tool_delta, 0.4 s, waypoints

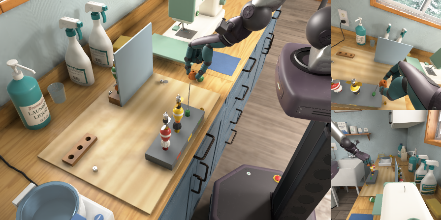R 87 522 697, -23 94 -25, -74 0 67, 10, tips 15 29 125, 15 63 126, 6 44 66, -10 41 59, -21 40 53. Base. Camera 1608, 0 70 72, 100 0 0

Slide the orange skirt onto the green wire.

R510497515500500500490t501508498i501492498m500500500r500500500l500500500 B500500500
